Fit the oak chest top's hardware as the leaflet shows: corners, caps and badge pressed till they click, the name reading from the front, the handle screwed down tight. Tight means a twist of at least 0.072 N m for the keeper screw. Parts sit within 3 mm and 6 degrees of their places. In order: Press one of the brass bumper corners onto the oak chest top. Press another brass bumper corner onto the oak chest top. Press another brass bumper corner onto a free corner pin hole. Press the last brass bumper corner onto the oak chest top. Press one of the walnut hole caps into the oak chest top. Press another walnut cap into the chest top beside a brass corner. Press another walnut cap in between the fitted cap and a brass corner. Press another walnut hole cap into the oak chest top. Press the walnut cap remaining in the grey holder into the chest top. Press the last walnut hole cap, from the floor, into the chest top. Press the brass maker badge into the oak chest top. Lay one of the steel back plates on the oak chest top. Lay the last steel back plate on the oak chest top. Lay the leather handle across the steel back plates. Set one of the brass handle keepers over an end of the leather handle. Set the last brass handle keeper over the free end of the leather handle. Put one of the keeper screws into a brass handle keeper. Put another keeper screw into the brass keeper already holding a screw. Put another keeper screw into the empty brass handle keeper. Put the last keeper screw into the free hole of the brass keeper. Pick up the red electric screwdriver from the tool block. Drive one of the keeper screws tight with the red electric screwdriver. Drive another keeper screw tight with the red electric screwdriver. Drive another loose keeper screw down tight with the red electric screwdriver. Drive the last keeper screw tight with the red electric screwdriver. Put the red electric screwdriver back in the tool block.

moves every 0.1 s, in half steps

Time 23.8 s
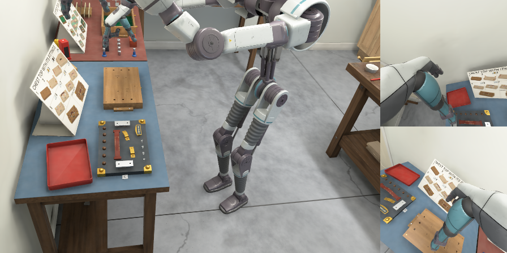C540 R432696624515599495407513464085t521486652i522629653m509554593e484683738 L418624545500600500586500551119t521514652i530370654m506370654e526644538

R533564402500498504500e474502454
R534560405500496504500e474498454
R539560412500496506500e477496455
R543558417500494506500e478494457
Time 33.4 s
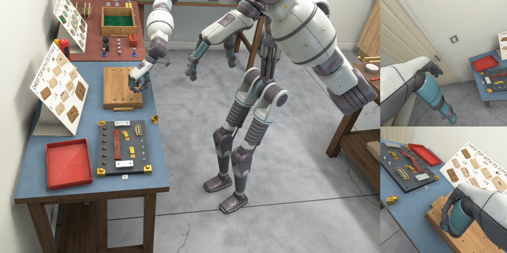C540 R456759620500600500414500449000t524548634i528566636m509555593e482669743 L525625464500600500586500551119t521514652i530370654m506370654e639640470

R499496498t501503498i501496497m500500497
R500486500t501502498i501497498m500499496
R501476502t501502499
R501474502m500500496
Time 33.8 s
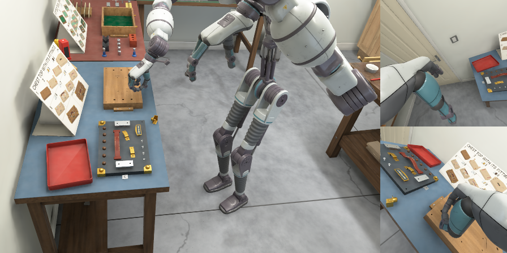C540 R456756620500600500414500449000t524548633i528565635m509554589e482668744 L525625463500600500586500551119t521514652i530370654m506370654e639640470

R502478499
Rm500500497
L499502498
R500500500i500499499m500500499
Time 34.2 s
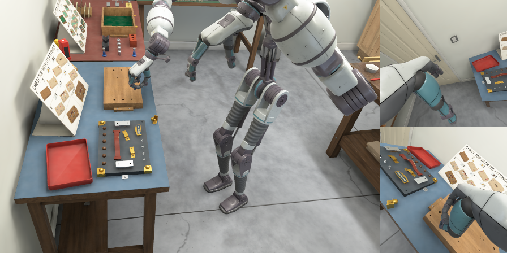C540 R456753620500600500414500449000t524548633i528565635m509554586e482667744 L525625463500600500586500551119t521514652i530370654m506370654e639640470

Rt500501499
Rt500501500i500500501
Rt500496505i498509510m500500501
Rt501480517i495531520m500500503
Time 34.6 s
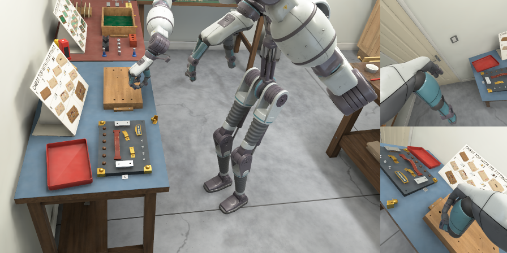C540 R456753620500600500414500449000t524548634i528567638m509554586e482667744 L525625463500600500586500551119t521514652i530370654m506370654e639640470

Rt497453521i494548518m500500505
Rt496449514i496551507m499500506
Rt498462503i499531498
Rt500479497i500515497
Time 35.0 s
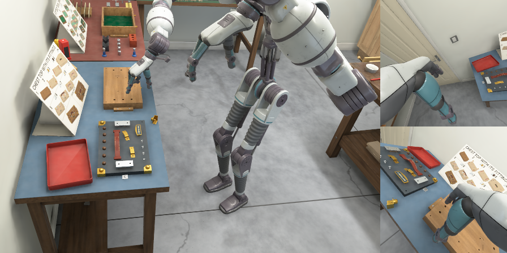C540 R456753620500600500414500449073t521496654i522624655m508554592e482667744 L525625463500600500586500551119t521514652i530370654m506370654e639640470

Ri500506498m500500501
hold
hold
Rt500503501i500499500
